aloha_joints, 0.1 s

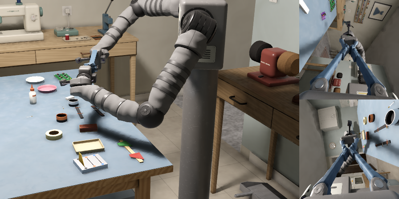R joints 83 47 -121 96 -136 -58 -35, 490 -46 170, 1 100 1, 0 1 -100, 0. L joints 27 30 -37 96 -75 64 -5, 490 -18 171, 0 -100 0, 1 0 100, 14. Camera 171 1908 765, 3 -93 -36, -100 -3 2
[0.467, 0.524, -0.646, 1.681, -1.304, 1.125, -0.088, 0.11, 1.449, 0.822, -2.120, 1.674, -2.373, -1.005, -0.617, 0.00]

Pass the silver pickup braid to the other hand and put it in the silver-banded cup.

[0.469, 0.519, -0.650, 1.682, -1.309, 1.119, -0.084, 0.11, 1.449, 0.821, -2.120, 1.674, -2.373, -1.005, -0.617, 0.00]
